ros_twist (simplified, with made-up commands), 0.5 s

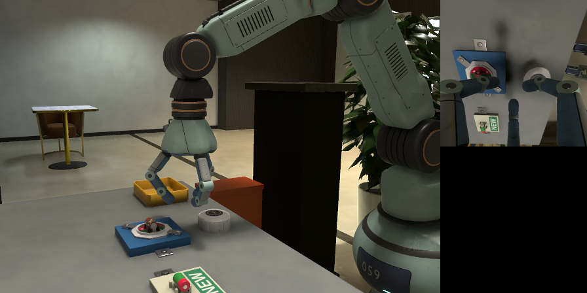R 497 -44 58, 0 -1 -100, -89 46 0, 39, tips 0 -34 136, 21 12 133, -21 12 133. Camera 743 546 270, -45 -87 -17, -89 46 0

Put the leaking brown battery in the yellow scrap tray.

twist: {linear: {x: 0.033, y: 0.002, z: -0.004}, angular: {x: 0.00, y: 0.00, z: -0.02}}
gripper: {position: 0.031}
thumb: {thumb_x: 0.000, thumb_y: 0.001, thumb_z: 0.002}
index: {index_x: -0.002, index_y: -0.002, index_z: -0.002}
middle: {middle_x: 0.004, middle_y: -0.003, middle_z: -0.002}
